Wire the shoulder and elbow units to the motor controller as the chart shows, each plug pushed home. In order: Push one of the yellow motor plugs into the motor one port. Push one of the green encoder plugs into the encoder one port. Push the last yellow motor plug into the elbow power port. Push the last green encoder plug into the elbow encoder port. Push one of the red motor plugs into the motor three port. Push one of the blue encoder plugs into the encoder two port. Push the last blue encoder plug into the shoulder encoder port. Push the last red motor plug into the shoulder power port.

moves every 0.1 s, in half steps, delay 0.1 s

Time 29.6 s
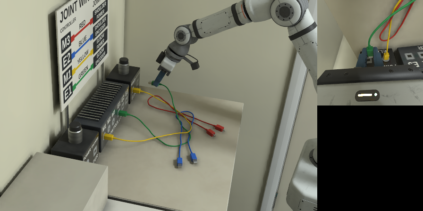C530 R508703638459591509477499403015e605607593

R482510508
R484504502500498500500
R490500502
hold
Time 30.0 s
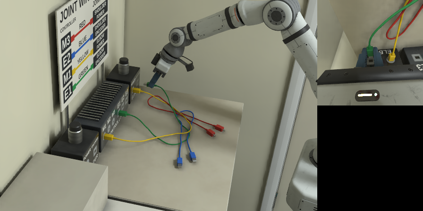C530 R504706641459591509479500402015e601611596

hold
hold
R491498504
R480500508
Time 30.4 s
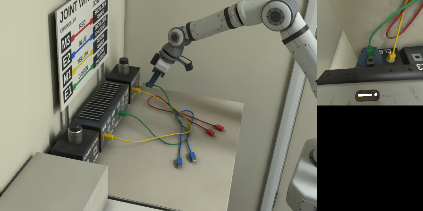C530 R504705641458591509479500402015e601611596

R476502510
R479500507
R482498503
R484500502
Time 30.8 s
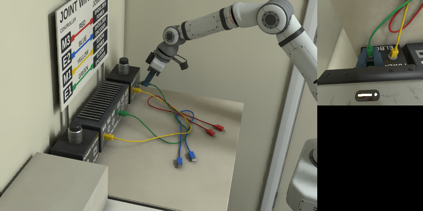C530 R499705643459591509479500402015e597615597

R484500504
R482500503
R480500504
R480500504
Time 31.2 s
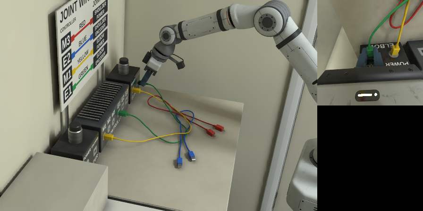C530 R496705643459591508479500402015e596617598

R482500503
hold
hold
R496500500
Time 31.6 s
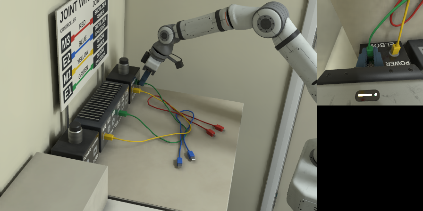C530 R495705644460591508479500402015e595618598

R504500498
hold
hold
R504498498499500498515
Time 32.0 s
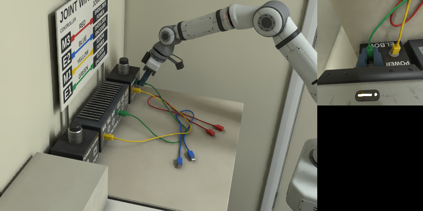C530 R495706644458590509479500402015e596617598

R504498498499500498510
hold
hold
R504496498500500500511
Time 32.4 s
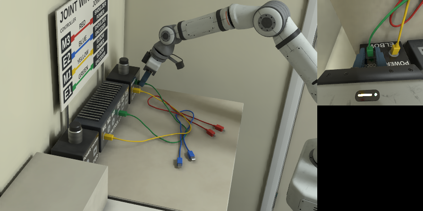C530 R496705644459591509479500402025e596617598

R512478497500498500500
R524456490500492500500
R544444475500472500500
R557444459500450500500
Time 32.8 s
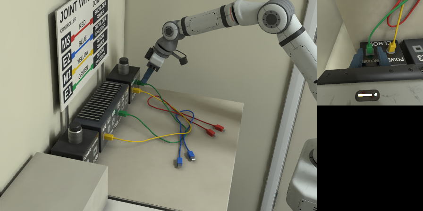C530 R499699642458591507484500401036e598614596

R561462449500438500500
R558482442500434500500
R557496438499432498500
R557498438499430498500
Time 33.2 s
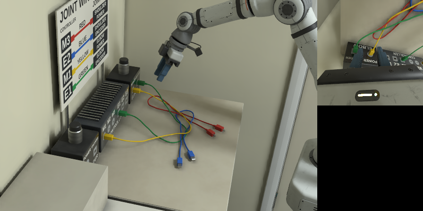C530 R512693631459591488528501404036e608605594

R557500438497430499500
R557500438497432499500
R557500438500432500500
R558500437500430500500
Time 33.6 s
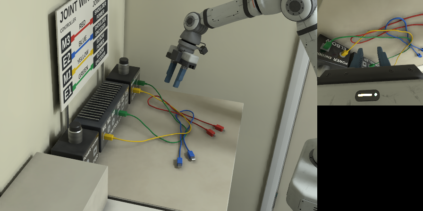C530 R526692616472591468575500434036e614601591

R558500437499430498500
R557502438499432498500
R557502438499432498500
R556502436499432498500
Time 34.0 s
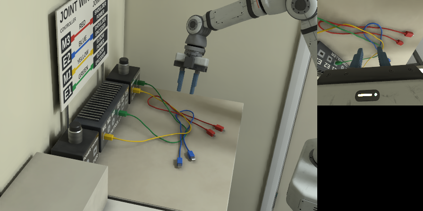C530 R536693605488591460596500473036e615599588

R555508439500432500500
R553514439500432500500
R548522443499438498500
R540530451499448498500
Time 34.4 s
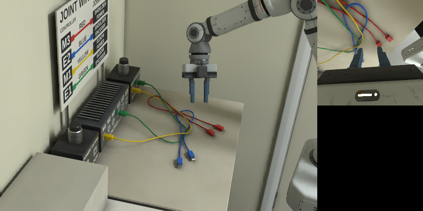C530 R549696591512591460596500528036e616597582

R530530462499466498500
R520522475500482500500
R508512488
R503504497500498500500
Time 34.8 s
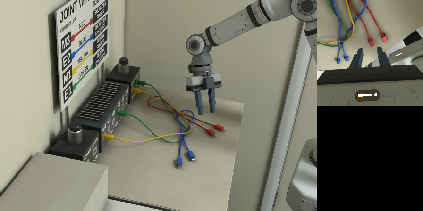C530 R554700585519591462590500544036e615597579

hold
hold
R503510497500494500493
R505522491498486501500
R509536485498478501500
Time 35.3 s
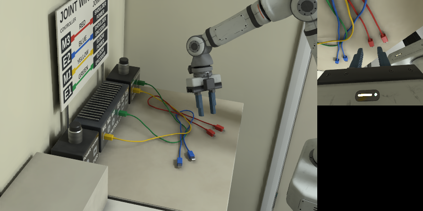C530 R554701585519591463589500546036e615597579

R513544484500474500504
R512544482500480500500
R510540483500490500500
R508530488
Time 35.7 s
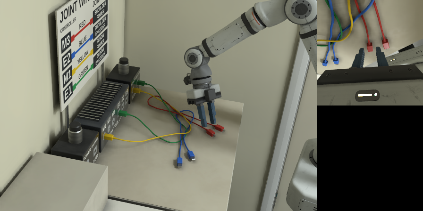C530 R557711581526590466580500560029e610600578

R506520493
hold
hold
R500500500500500500471
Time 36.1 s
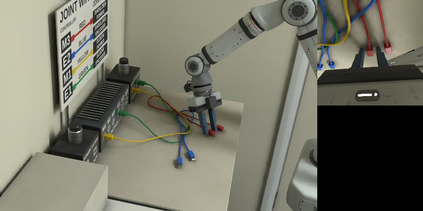C530 R558715580526590466580500560029e609600578

hold
hold
hold
hold
